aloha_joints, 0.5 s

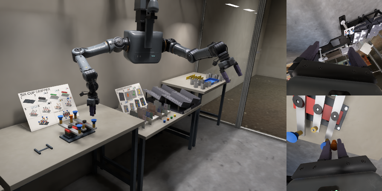R joints 32 77 -52 94 -72 -12 41, 367 -514 1018, -2 0 -100, -87 50 2, 22. L joints 78 8 -22 37 -18 -87 21, 807 307 1357, 43 37 -83, -9 93 36, 94. Torso joints 632. Base. Camera 1877 -743 1658, -88 36 -31, 36 93 5
[1.357, 0.142, -0.388, 0.651, -0.315, -1.524, 0.365, 1.00, 0.561, 1.339, -0.913, 1.637, -1.262, -0.211, 0.717, 0.23, 0.632, 0.000, 0.000, 0.000]

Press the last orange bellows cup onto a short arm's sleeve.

[1.355, 0.143, -0.388, 0.653, -0.315, -1.525, 0.366, 1.00, 0.681, 1.210, -0.942, 1.217, -1.286, -0.181, 0.405, 0.21, 0.633, 0.000, 0.000, 0.000]
